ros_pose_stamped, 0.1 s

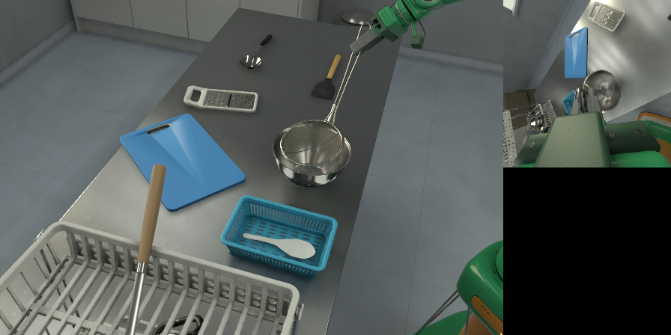R 263 -559 1262, 62 -33 -71, -79 -29 -55, 8. Camera 1016 340 1894, -33 -65 -68, -90 44 2
pose: {position: {x: 0.2625, y: -0.5590, z: 1.2617}, orientation: {x: -0.711, y: 0.592, z: -0.372, w: 0.075}}
gripper: {position: 0.0076}

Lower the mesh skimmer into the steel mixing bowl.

pose: {position: {x: 0.2307, y: -0.5814, z: 1.2483}, orientation: {x: -0.706, y: 0.593, z: -0.383, w: 0.052}}
gripper: {position: 0.0000}
